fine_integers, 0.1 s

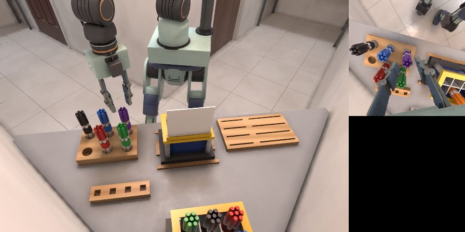R 441 -115 184, 0 0 -100, -70 71 0, 44. Base. Camera 887 119 625, -68 -9 -73, -13 99 0
44080,-11498,18366,11903,-29069,-63,4408,0,0,0

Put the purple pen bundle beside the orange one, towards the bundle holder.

44081,-11498,17966,11892,-29076,-51,4406,-12,3,0
